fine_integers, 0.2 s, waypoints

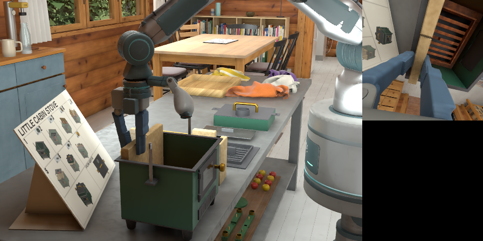R 643 243 200, 0 0 -100, -96 29 0, 20. Base. Camera 479 1291 590, 5 -96 -29, -100 -5 0
64345,24295,20016,-18646,25266,-41,1951,0,0,0

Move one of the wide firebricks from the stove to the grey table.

64345,24295,20216,-18461,25323,-49,44,32,25,-2
